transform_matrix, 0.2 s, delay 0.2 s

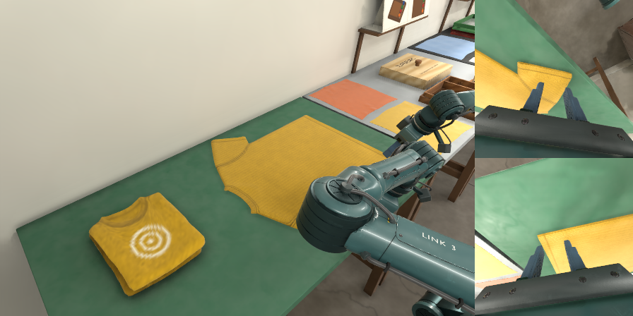R 479 -214 51, 42 1 -91, -1 100 0, 40. L 402 106 56, 36 22 -91, -53 85 0, 40. Base. Camera 181 649 638, 61 -50 -62, -65 -76 -1
right matrix: -0.908 -0.008 0.419 0.479 -0.005 1.000 0.008 -0.214 -0.419 0.005 -0.908 0.051; gripper: 0.040
left matrix: -0.770 -0.528 0.358 0.402 -0.478 0.849 0.224 0.106 -0.422 0.002 -0.906 0.056; gripper: 0.040
base: 0.000 0.000 0.000

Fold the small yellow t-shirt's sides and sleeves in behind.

right matrix: -0.908 -0.008 0.420 0.481 -0.005 1.000 0.008 -0.214 -0.420 0.005 -0.908 0.046
left matrix: -0.764 -0.535 0.361 0.403 -0.488 0.845 0.221 0.105 -0.423 -0.007 -0.906 0.051
